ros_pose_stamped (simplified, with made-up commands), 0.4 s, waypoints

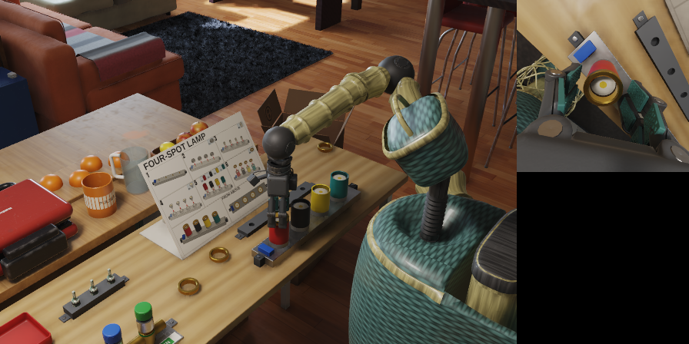R 501 -40 127, 0 0 -100, 54 -84 0, 71. Base. Camera -327 1011 1120, 55 -64 -54, -76 -65 -1
pose: {position: {x: 0.5010, y: -0.0399, z: 0.1273}, orientation: {x: 0.959, y: 0.284, z: -0.002, w: 0.002}}
gripper: {position: 0.0707}
base: {forward: 0.0000, left: 0.0000, turn_left: 0.000}

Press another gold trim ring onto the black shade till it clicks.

pose: {position: {x: 0.5081, y: -0.0162, z: 0.1607}, orientation: {x: 0.959, y: 0.284, z: -0.002, w: 0.001}}
gripper: {position: 0.0748}
